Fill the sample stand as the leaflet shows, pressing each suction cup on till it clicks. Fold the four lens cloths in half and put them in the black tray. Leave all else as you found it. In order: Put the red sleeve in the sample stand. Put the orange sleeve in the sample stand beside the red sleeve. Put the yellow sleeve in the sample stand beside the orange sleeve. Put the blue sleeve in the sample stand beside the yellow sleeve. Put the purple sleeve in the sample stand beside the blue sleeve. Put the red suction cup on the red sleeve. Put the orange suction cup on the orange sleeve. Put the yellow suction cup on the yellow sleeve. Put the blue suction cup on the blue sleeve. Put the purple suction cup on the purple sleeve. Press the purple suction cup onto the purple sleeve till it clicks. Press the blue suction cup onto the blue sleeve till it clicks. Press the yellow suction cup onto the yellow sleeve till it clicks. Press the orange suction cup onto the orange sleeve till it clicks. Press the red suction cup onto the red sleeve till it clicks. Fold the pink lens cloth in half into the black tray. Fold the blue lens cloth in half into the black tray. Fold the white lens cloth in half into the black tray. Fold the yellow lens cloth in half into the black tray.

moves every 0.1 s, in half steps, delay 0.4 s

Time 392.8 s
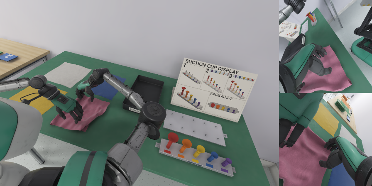C542 R438643392501600501403501525052t515513624i521580625m504581625r487581622l472583609e522599330 L429643353501600499403502525052t515487624i521420626m504420625r487419621l472417609e332597324

R502512499 L502510499503500501500
hold
L500502500
R499500498
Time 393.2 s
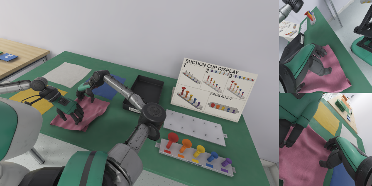C542 R439646392500600501403500525052t515513624i521580625m504581625r487581622l472583609e522600330 L429646352501600500403501525052t515487624i521420626m504420625r487419621l472417609e332598324

hold
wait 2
R500502500
R500504500 L500504500
R500506500 L500508500
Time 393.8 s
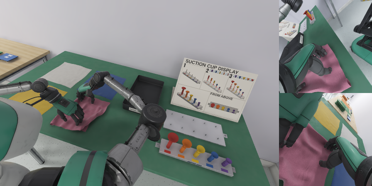C542 R439647392500600502403500525052t515513624i521580625m504581625r487581622l472583609e522601330 L429647352500600501403500525052t515487624i521420626m504420625r487419621l472417609e332598324

R500508500 L499508498
R499508498 L499506498
R499508498 L500508500
R500510500 L500508500
L500510500
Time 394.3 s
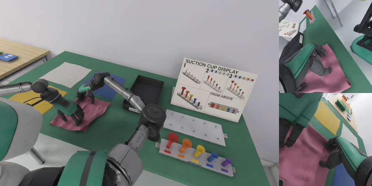C542 R439648392500600502403500525052t515513624i521580625m504581625r487581622l472583609e522602330 L429648353500600501403500525052t515487624i521420626m504420625r487419621l472417609e332598324

hold
Lt500499500
Rt500505500i500495500m500496500r500495500l500496500 Lt500494500i500505500m500505500r500505500l500506500
L498508501
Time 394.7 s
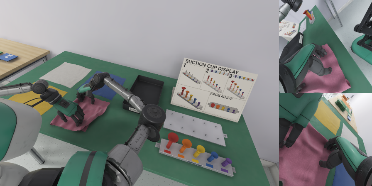C542 R439649392500600502403500525053t515513624i521580625m504580625r487581622l472583609e522602330 L430649352501600501403501525052t515487624i521420625m504420625r487419621l472417609e332599324

Rm500496500r500495500l500496500 Lm500505500r500505500l500506500
Ri500495500m500496500r500494500l500496500 Lt500499500i500505500m500505500r500505500l500506500
R502508499i500495500m500496500r500494500l500496500 L498506501i500501500m500505500r500505500l500506500
Rt500501500m500496500r500494500l500496500 Lm500505500r500505500l500505500
Ri500495500m500496500r500494500l500495500 L498508501m500505500r500505500l500505500
Ri500495500m500496501r500494500l500495500 Lm500505500r500505500l500505500
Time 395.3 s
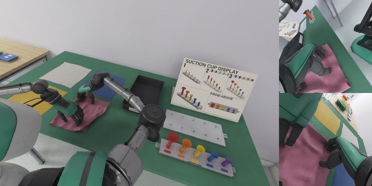C542 R439649392500600502403500525050t515513624i521578625m504576625r487576622l472579609e522602330 L430649352501600501403500525049t515487624i521421625m504425625r487424621l472423609e332599324

Ri500494500m500496501r500494500l500495500 Li500501500m500505500r500505500l500505500
Rt501501500m500495500r500494500l500495500 Lm500505500r500505500l500505500
R503510501i500494499m500494499r500494500l500495500 Lm500505500r500505500l500505500
Ri500493499r500494500l500495500 Lm500505500r500505500l500505500
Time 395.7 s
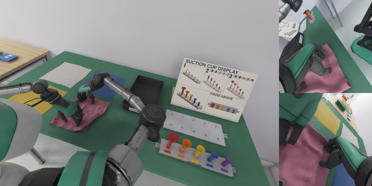C542 R438648392500600502403500525047t514513624i521577626m504571625r487568622l472574609e522602330 L430649352501600501403501525046t515487624i521420625m504431625r487431621l472430609e332599324

Ri500498500m500495500r500494500l500494500 Lm500505500r500505500l500505500
Rm500496500r500494500l500494500 Lm500506500r500505500l500505500
Rm500496500r500494499l500494500 Lt501490499i500503500m500502499r500495500l500497500
Rm500495500r500494499l500494500 Lt502473495i500512498m500507497r500494500l501492500
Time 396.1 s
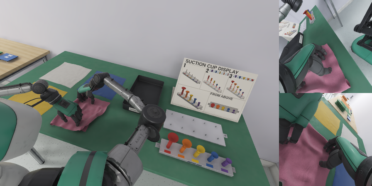C542 R438648392500600502403499525043t514512624i521575626m504566625r487560622l472567609e522602330 L430649352501600501403501525043t515487624i521420625m504437625r487437622l472437609e332599324

Rm500496500r500494500l501494500 Lt504460488i500520496m501511495r500496500l501494500
Rm500495500l501494500 Lt504462485i500525494m501512495r500501500l500499500
Rm500495500l500494500 Li500521495m501511497r500505500l500505500
Rm500495500l500495500 L499504503t501489495i500513496m500509498r500507500l500507500
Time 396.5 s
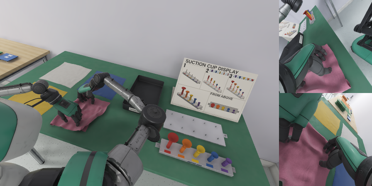C542 R439648392500600502403499525039t515513624i521573626m504561625r487552622l472560609e522602330 L430649352501600501403501525039t515485624i521422625m504440626r487441622l472441609e332599324

R502508499m500495500 L498506501t501490497i499514496m500509498r500507500l500506500
Rt501513499i500496499m500498499r500509500l500503500 Lt501488495i499516495m501509497r500507500l500506500
Rt502530495i500487497m500494497r500510500l500509500 L498508501t501487494i499517495m501510497r500506500l500505500
R504510501t504542487i499479494m501489494r500507500l500508500 Lt502485492i499519493r500505500l500505500
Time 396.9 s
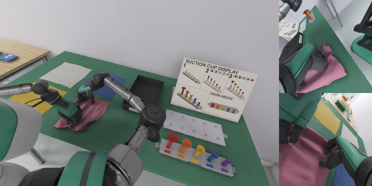C542 R438648392500600502403499525036t515513624i521572626m504555625r487547622l472552610e522602330 L430649352501600501403501525000t518448614i521438623m505451622r487439622l472437609e332599324

Rt504543483i499479493m501489494r500501500l500503500 Lt502484491i499519493r500505500l500505500
Rt503526487i500485495m500489496r500496500l500497500
R498506501i500486495r500495500l500495500 L497508499t503484490i500520492m500503498
R499508498t502525488i499485495m499488496r500496500 Lt502483490l501501500
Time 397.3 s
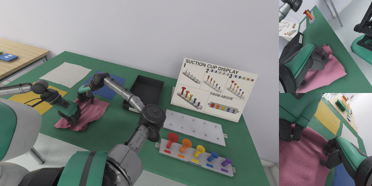C542 R439649392500600502403500525024t515521624i521567625m504551624r487553622l472553610e522602329 L430649352501600501403501525000t517447616i521439624m504458622r487448622l472445609e332599324

Rt501527486i499484494m498488495r500496500l500496500 Lr500501500
Rt502528486i500483494r500496500l500496500 Ll500501500
R503510501t502528485i500483493 Li499520492
Rt501529485m500489494 L498508501
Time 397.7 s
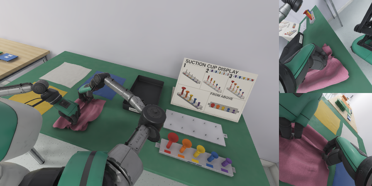C542 R439649392500600502403499525000t518539620i521557623m507548624r487552622l472554610e522602330 L430649353501600501403501525000t517446617i520440624m505462621r487452622l472450609e332599324

Ri497483492 L497508499498500501500t503483489
R502510499500500500500i497482492
Rt501529484 L498508501
R503510501499500503500 L498508501499500498500
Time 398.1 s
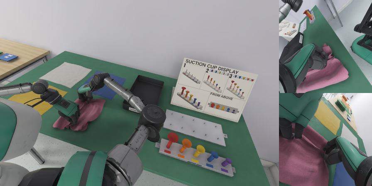C542 R438649392500600502403499525000t520540621i523555624m505546625r487547622l472549610e522602329 L430649352501600501403501524000t517446617i521440624m505461621r487453622l472451609e332599324

Ri503481492
R503508501499500503500 L498508501497500499500
L498508501
R501510497t500528484i499480491 L498506501499500498500
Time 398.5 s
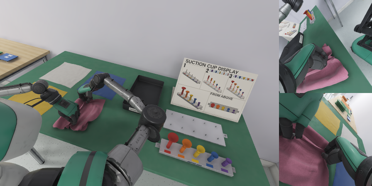C542 R438649392500600503403499525000t519542621i517556624m505546624r487547622l472549610e523602329 L430649352501600501403501524000t517446617i520440625m505462621r487453622l472451609e332599324

R501510496498500501500 L497506499
R501510496499500503500t499529484 L497506499499500498500i500520492
L497508499
R500500500500500500500m500496497 L500500500500500500500
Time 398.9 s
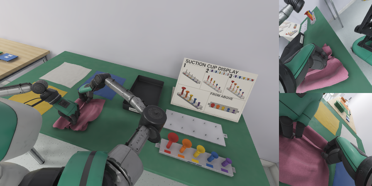C542 R439649393497600503403497525000t521542621i521556625m505544624r487547622l472549610e523603329 L430649353503600500403503524000t517446617i520440625m505462621r487453622l472451609e331600324

Li498520491
hold
hold
hold
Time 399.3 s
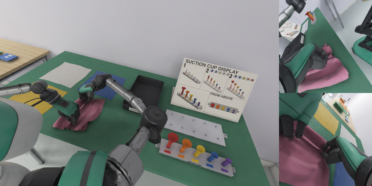C542 R439649393496600503403495525000t523543621i525556625m505540622r487547622l472549610e524603328 L430649353505600500403505524000t517445617i522441625m505461621r487453622l472451609e331601323

L501498502
L500492500501500502500
L500484500499500504500
L499480498499502504500
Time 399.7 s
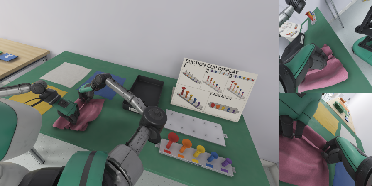C542 R439648393496600503403495525000t523544621i525557625m505539621r487547622l472549610e524603329 L430649352504600500403504524000t516445617i517440625m505462620r487453622l472451609e331601323

L500480500499502504500t503484491m500502499
L500486500t501496498i503513495m499492502r500492501l498493501
Lt499520506i504497499m499474505r499479502l498482502
Lt499537508i503484501m499467506r498470501l500475500
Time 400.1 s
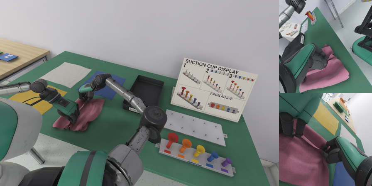C542 R439648393496600503403495525000t523544621i525557625m505539621r487547622l472549610e524603329 L429647353502600500403502524000t516445616i517440625m505462620r487453622l472451609e331600324

Lt498537507i502483501m499469504r501481499l502477499
Li501487501m500483500r502492498
Lt500508500r501496499l501494499
hold
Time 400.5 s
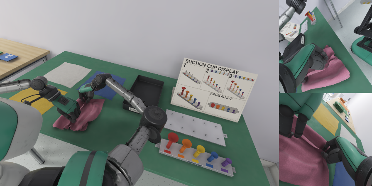C542 R439648393496600503403495525000t523544621i525557625m505539621r487547622l472549610e524603329 L429645353501600500403501525000t516453619i520439624m504446624r486439624l470439611e332598324

hold
hold
hold
hold
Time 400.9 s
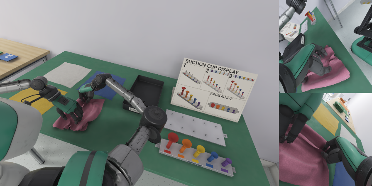C542 R439649393496600503403495525000t523544621i525557625m505539621r487547622l472549610e524603329 L429645353501600500403501525046t515484624i521423626m504423625r487423622l472421610e332598324

L498500501
L498498501
hold
hold
L497498499
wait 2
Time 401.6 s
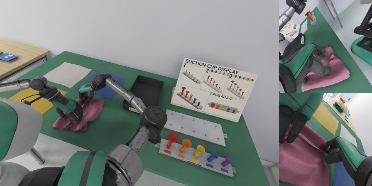C542 R439649393496600503403495525000t523544621i525557625m505539621r487547622l472549610e524603329 L429645353501600500403501525046t515484624i521423626m504423625r487422622l472420609e332598324

hold
L498500501
hold
hold
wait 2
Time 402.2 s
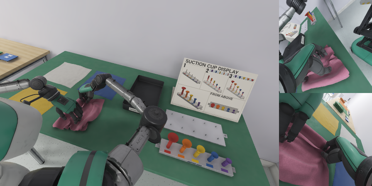C542 R439649393496600503403495525000t523544621i525557625m505539621r487547622l472549610e524603329 L429644353501600500403501525046t515484624i521423626m504423625r487422622l472420609e331598324

hold
hold
L500498500
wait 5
L501500502
hold
hold
hold
L502502499t500499500i500501500m500501500r500504500l500504500
L502506499501500502500t500490499i500505499m500502500
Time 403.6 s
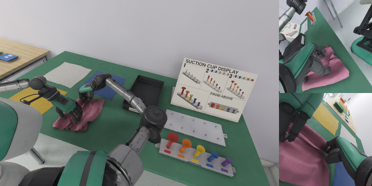C542 R439649393496600503403495525000t523544621i525557625m505539621r487547622l472549610e524603329 L429644353501600500403501525046t515484624i521423626m504423625r487422622l472420609e331598324

L502510499t500497500i500502500l500501500
L502512499t500494500i500503500l500501500
L500512500500498500500t501484497i500509499m500505499
L500508500t500499500i500501500m500500501
Lt500506501m500501501
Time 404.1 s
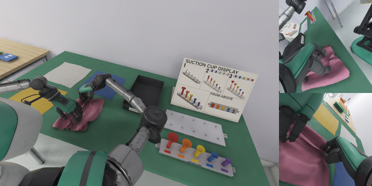C542 R439649393496600503403495525000t523544621i525557625m505539621r487547622l472549610e524603329 L429645353500600500403500525039t515479624i521426625m504424625r487425622l472424609e332598324

hold
Lm500501500
hold
L500500500
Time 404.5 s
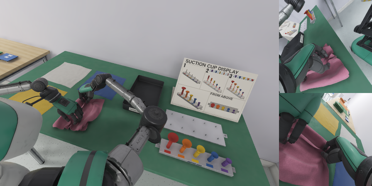C542 R439649393496600503403495525000t523544621i525557625m505539621r487547622l472549610e524603329 L429647353500600500403500524029t515472623i521430625m504426625r487426622l472424609e332599324

L500502500
L500506500
L500508500
L500508500
L500506500
L499506498
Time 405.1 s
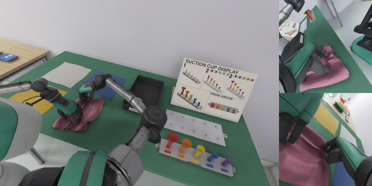C542 R439649393496600503403495525000t523544621i525557625m505539621r487547622l472549610e524603329 L429647353500600500403500524037t515479625i521427625m504427626r487426622l472424609e332599324

L499506498
Lt500497500i500502500m500503500r500504499l500503500
L500508500t500494500i500505500m500505500r500506499l500505500
Lm500505500r500506500l500505500
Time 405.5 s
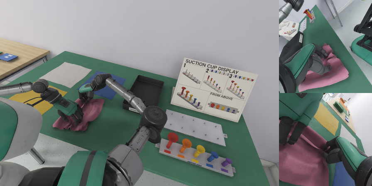C542 R439648393496600503403495525000t523544621i525557625m505539621r487547622l472549610e524603329 L429649353500600500403500524038t515479625i521427625m504427625r487426622l472424609e332600324

L498506501t500498500i500505500m500506500r500505500l500505500
Li500505500m500506499r500505500l500505500
L500506500i500505500m500506499r500505500l500505500
Li500505500m500506500r500505500l500506500
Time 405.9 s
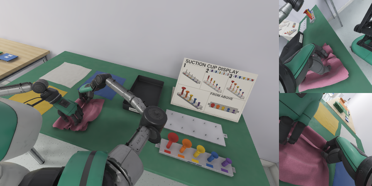C542 R439649393496600503403495525000t523544621i525557625m505539621r487547622l472549610e524603329 L429649353500600500403500524036t515480625i521429625m504428626r487429621l472427609e332600324

Li500506499m500504500r500505500l500506500
Lm500505500r500505500l500506500
Li500502499m500505500r500505500l501506500
Lm500505500r500505500l501506500
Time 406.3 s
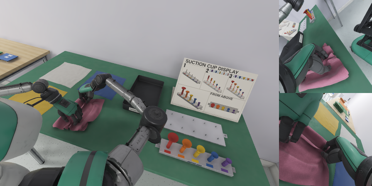C542 R439649393496600503403495525000t523544621i525557625m505539621r487547622l472549610e524603329 L429649353500600500403500524031t515479625i521433626m504434625r487436621l472433609e332600324

Lm500505500r500505500l500506500
Lm500505500r500505500l500506500
Li500499501m500505500r500505500l500506500
Lm500506500r500506500
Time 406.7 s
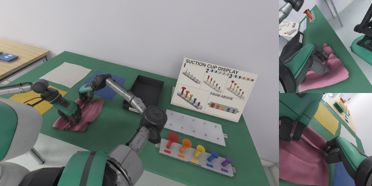C542 R439649393496600503403495525000t523544621i525557625m505539621r487547622l472549610e524603329 L429649353500600500403500524025t515479625i521438625m504440625r487442622l472441609e332600324

Lt500491499i500501500m501502499r501498500l500496500
Lt501484497i500505498m501504498
L496508501t501479495i499509497m501505497r500497500l500496500
Lt501483495i499510497m500505498
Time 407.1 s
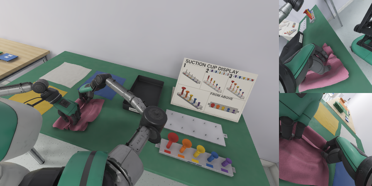C542 R439649393496600503403495525000t523544621i525557625m505539621r487547622l472549610e524603329 L429649353500600500403500524024t515479625i521436625m503445626r487449622l472449610e332600324

Li499509498r500501500l500501500
Lt501493498m500504499r500502500
L496506501t501493498i500507499l500502500
L496508501500500500500t501492498i500507498m500505499r500502500
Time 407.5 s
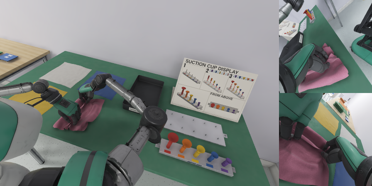C542 R439649393496600503403495525000t523544621i525557625m505539621r487547622l472549610e524603329 L430649353501600500403501524006t516464622i521438625m504449624r488447622l472446610e332600324

Lt500492497i500508497m500506498r500502500l500502500
L496508501500500500500t500492497l500502500
Li500508498m501506498
L496506501499500498500r500501500
Lt500491497
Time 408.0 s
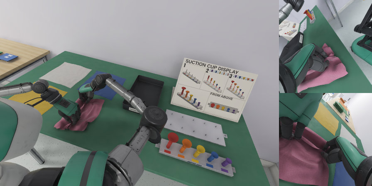C542 R439648393496600503403495525000t523544621i525557625m505539621r487547622l472549610e524603329 L430649353501600500403501524000t516459622i521442625m504450625r487450622l472448610e332600324

L496508499m501506498r500501500l500501500
Lt500490497
L496508499498500501500r500501500
Li499508497m500507497
